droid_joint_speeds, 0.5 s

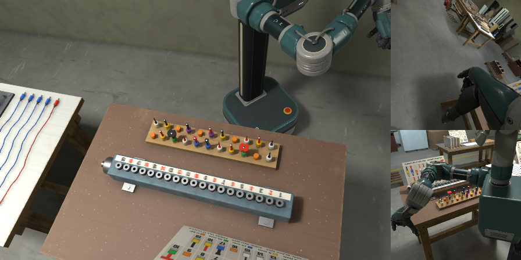R joints 94 2 -81 111 61 -108 102, 416 163 1014, 0 0 -100, 100 0 0, 72, tips 15 -12 123, 15 106 124, 6 43 74, -10 40 66, -21 39 60. Torso joints 640. Base. Camera 808 -673 1874, -47 13 -87, 49 86 -13

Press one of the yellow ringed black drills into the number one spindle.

[0.02, 0.00, 0.01, 0.00, 0.02, 0.00, 0.00, 0.25, 0.000, 0.000, 0.000, 0.000, 0.000, 0.000, 0.000, 0.000, 0.000, 0.000, 0.000, 0.000, 0.000, 0.000, 0.000, -0.091, 0.000, 0.000, 0.000]
